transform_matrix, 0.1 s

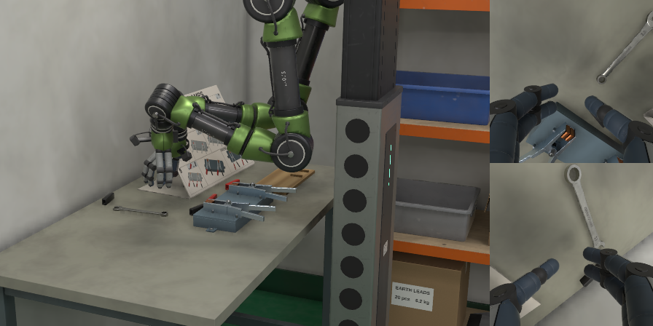R 478 99 873, 37 32 -87, 30 85 43, 28, tips 0 -23 145, 12 22 146, -12 22 147. L 379 230 928, 0 0 -100, 55 -83 0, 32, tips 0 25 145, 12 -24 147, -12 -24 147. Base. Camera -585 1971 1549, 37 -89 -28, -92 -39 0
right matrix: -0.879 0.296 0.373 0.478 0.420 0.851 0.316 0.099 -0.224 0.435 -0.872 0.873; gripper: 0.028; thumb: 0.000 -0.023 0.145; index: 0.012 0.022 0.146; middle: -0.012 0.022 0.147
left matrix: 0.834 0.552 -0.002 0.379 0.552 -0.834 0.002 0.230 -0.001 -0.003 -1.000 0.928; gripper: 0.032; thumb: 0.000 0.025 0.145; index: 0.012 -0.024 0.147; middle: -0.012 -0.024 0.147
base: 0.000 0.000 0.000

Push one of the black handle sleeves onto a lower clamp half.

right matrix: -0.948 -0.179 0.263 0.513 -0.113 0.962 0.247 0.109 -0.297 0.205 -0.933 0.878; thumb: 0.000 -0.024 0.145; index: 0.012 0.023 0.146; middle: -0.012 0.022 0.146
left matrix: 0.834 0.552 -0.002 0.379 0.552 -0.834 0.001 0.230 -0.001 -0.002 -1.000 0.928
